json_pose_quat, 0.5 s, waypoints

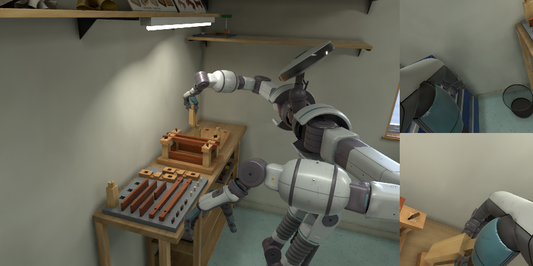R 540 -634 324, -21 -21 -95, 72 -70 0, 33, tips 22 31 153, 29 84 155, 5 84 154. L 478 496 264, 0 0 -100, -100 0 0, 119, tips 22 14 152, 30 -130 154, 6 -130 154. Base. Camera 551 1304 920, -3 -93 -37, -100 2 2
{"right": {"position": [0.540, -0.634, 0.324], "rotation": [0.059, 0.911, 0.383, -0.140], "gripper": 0.033, "thumb": [0.022, 0.031, 0.153], "index": [0.029, 0.084, 0.155], "middle": [0.005, 0.084, 0.154]}, "left": {"position": [0.478, 0.496, 0.264], "rotation": [0.000, 0.707, -0.707, 0.000], "gripper": 0.119, "thumb": [0.022, 0.014, 0.152], "index": [0.030, -0.130, 0.154], "middle": [0.006, -0.130, 0.154]}, "base": [0.000, 0.000, 0.000]}

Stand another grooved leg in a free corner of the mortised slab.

{"right": {"position": [0.485, -0.785, 0.300], "rotation": [0.028, 0.973, 0.171, -0.155], "gripper": 0.018, "thumb": [0.023, 0.041, 0.151], "index": [0.029, 0.076, 0.153], "middle": [0.006, 0.081, 0.153]}, "left": {"position": [0.478, 0.497, 0.264], "rotation": [0.000, 0.707, -0.707, -0.001]}}
